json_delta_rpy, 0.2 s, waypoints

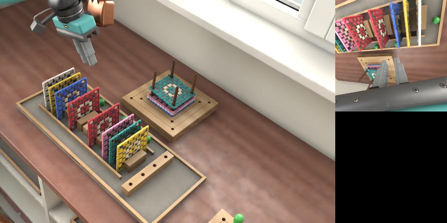R 563 -110 969, 11 -31 -94, 15 94 -29, 16. Camera -34 -667 1593, 64 33 -70, 55 -83 11

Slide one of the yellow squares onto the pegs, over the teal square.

{"arm": {"position": {"x": -35.0, "y": 20.0, "z": -14.9}, "rotation": {"roll": 10.4, "pitch": -1.6, "yaw": -0.1}}}
